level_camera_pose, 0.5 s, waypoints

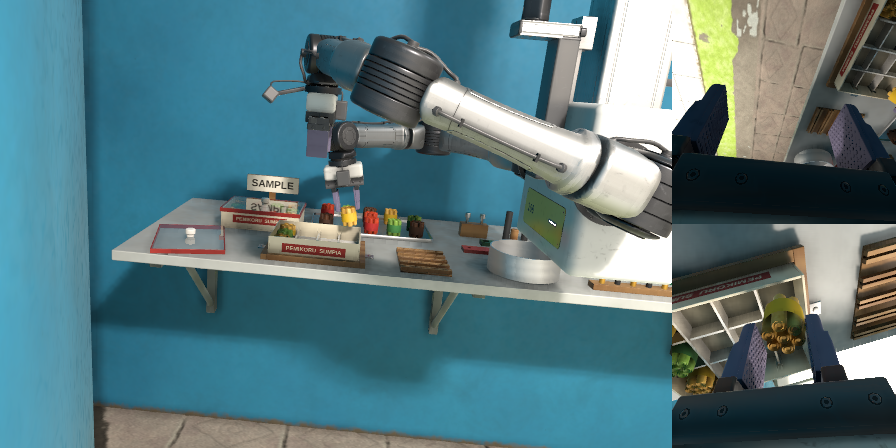R 54 290 1360, 21 98 -1, 98 -21 -5, 39. L -23 120 1071, 0 100 0, 4 0 100, 94. Base. Camera 407, 2 24 97, 100 -8 0
R513572590521598499598479495039 L494530518500600500504500600094 B500500500

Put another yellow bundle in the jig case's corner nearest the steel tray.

R513581590521598499598479495036
